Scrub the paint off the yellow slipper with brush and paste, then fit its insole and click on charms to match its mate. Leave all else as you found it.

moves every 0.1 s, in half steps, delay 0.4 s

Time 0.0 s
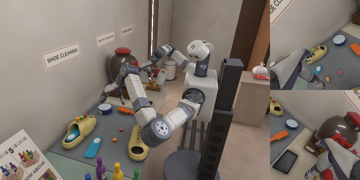C528 R512637556500600500406500535096t515488623i521606624m504606625r487607622l472604602e570603622 L463632459500600500594500465096t515512623i521394624m504394625r487393622l472396602e514626384

hold
R500498500 L500498500
R500492500e500494500 L500492500e500494500
R500486500e500486500 L500486500e500486500
R500478500e500476500 L500478500e500476500
R500472500e500470500 L500472500e500470500
R500464500e500464500 L500464500e502462500
R500456500e500458500 L500456500e500458500
R500450500e500454500 L500450500e498456502
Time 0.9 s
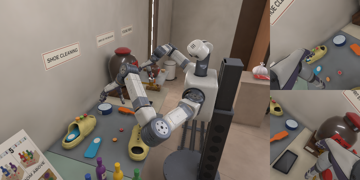C528 R512635556500600500406500535096t515488623i521606624m504606625r487607622l472604602e570601622 L463630459500600500594500465096t515512623i521394624m504394625r487393622l472396602e514624384

R500444500e500450498 L500446500e496452504
R500448500e500452498 L500448500e498452502
R500454500e500456500 L500454500e500456500
R500460500e500458500 L500458500e500458500
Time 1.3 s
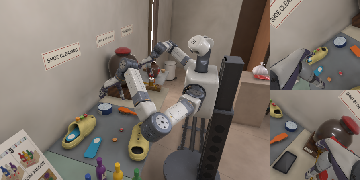C528 R512627556500600500406500535096t515488623i521606624m504606625r487607622l472604602e570593622 L463622459500600500594500465096t515512623i521394624m504394625r487393622l472396602e514616384

R500458500e500456500 L500458500e500458500
R500456500e500456500 L500456500e500456500
R500458500e500456500 L500458500e500456500
R500456500e500456500 L500456500e500454500
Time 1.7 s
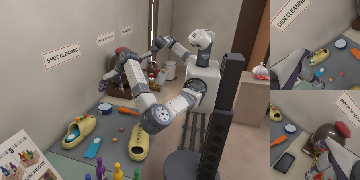C528 R512618556500600500406500535096t515488623i521606624m504606625r487607622l472604602e570586622 L463613459500600500594500465096t515512623i521394624m504394625r487393622l472396602e513609385

R500458500e500456500 L500458500e500456500
R500454500e500456500 L500454500e500456500
R500456500e500456500 L500456500e500456500
R500456500e500456500 L500456500e500456500
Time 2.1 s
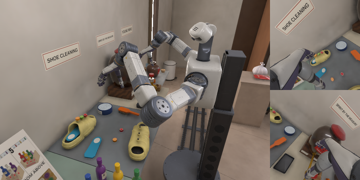C528 R512610556500600500406500535096t515488623i521606624m504606625r487607622l472604602e570577622 L463605459500600500594500465096t515512623i521394624m504394625r487393622l472396602e513600385

R500458500e500456500 L500458500e500456500
R500458500e500456500 L500458500e500456500
R500454500e500456500 L500454500e500456500
R500456500e500456500 L500456500e500456500
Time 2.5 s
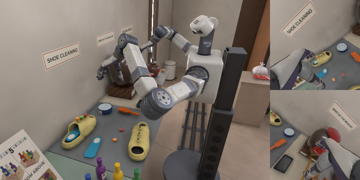C528 R512600556500600500406500535096t515488623i521606624m504606625r487607622l472604602e570566622 L463595459500600500594500465096t515512623i521394624m504394625r487393622l472396602e513589385

R500458500e500456500 L500456500e500456500
R502456500e500456500 L500456500e500456500
R500454500e500456500 L500454500e500454500
R500454500e500456500 L500454500e500456500
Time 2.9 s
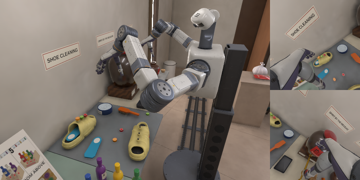C528 R512591556500600500406500535096t515488623i521606624m504606625r487607622l472604602e570557622 L463586459500600500594500465096t515512623i521394624m504394625r487393622l472396602e513580385

R500458500e500458500 L500458500e500458500
R500458500e500458500 L500458500e500458500
R500460500e500458500 L500460500e500458500
R500460500e500458500 L500460500e500458500
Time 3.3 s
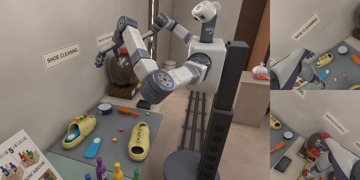C528 R512582556500600500406500535096t515488623i521606624m504606625r487607622l472604602e570549622 L463577459500600500594500465096t515512623i521394624m504394625r487393622l472396602e513571385

R500456500e500456500 L500458500e500456500
R500458500e500456500 L500458500e500456500
R500456500e500456500 L500456500e500454500
R500458500e500458500 L500456500e500456500
